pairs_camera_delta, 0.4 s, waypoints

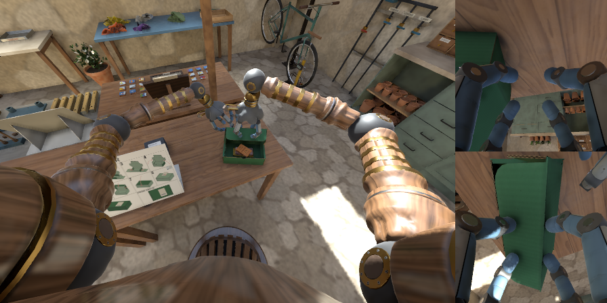R 100 -113 804, 0 53 85, 75 -56 35, 67, tips 0 -44 179, 43 -1 179, -1 43 179, -43 1 179. L -2 -179 973, 54 47 70, -59 -38 71, 60, tips 0 40 179, 39 0 179, 0 -40 179, -39 0 179. Base. Camera 1626, 0 -56 -83

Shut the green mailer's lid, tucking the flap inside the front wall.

R: position x=-1 y=-1 z=+0 rotation rx=+0.1 ry=+0.0 rz=+0.0 grip=-1 thumb thumb_x=+0 thumb_y=+0 thumb_z=+0 index index_x=+1 index_y=+0 index_z=+0 middle middle_x=+0 middle_y=-1 middle_z=+0 ring ring_x=+1 ring_y=+1 ring_z=+0 | L: position x=-69 y=+27 z=-17 rotation rx=-0.7 ry=-2.2 rz=-0.5 thumb thumb_x=+0 thumb_y=+0 thumb_z=+0 index index_x=+0 index_y=+0 index_z=+0 middle middle_x=+0 middle_y=+0 middle_z=-1 ring ring_x=+0 ring_y=+0 ring_z=+0 | base forward=+0 left=+0 turn_left=+0.0
